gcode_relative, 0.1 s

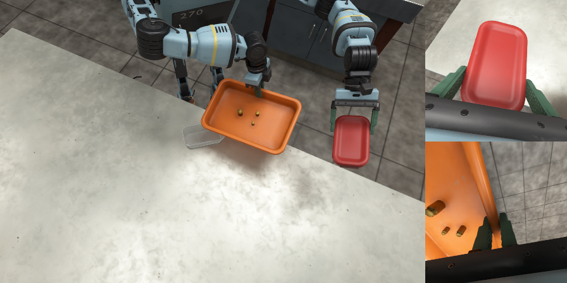R 512 86 151, 21 17 -96, -69 72 -2, 14. L 793 253 259, 71 -19 -68, -53 -78 -33, 97. Camera 1036 -293 1018, -40 15 -90, 33 95 1

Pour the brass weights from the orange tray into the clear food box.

T1 G91 G1 X0.2 Y2.5 Z0.0 A0.0 B0.0 C0.4 S0.0
T2 G91 G1 X0.0 Y0.0 Z0.0 A0.0 B0.0 C0.0 S87.0
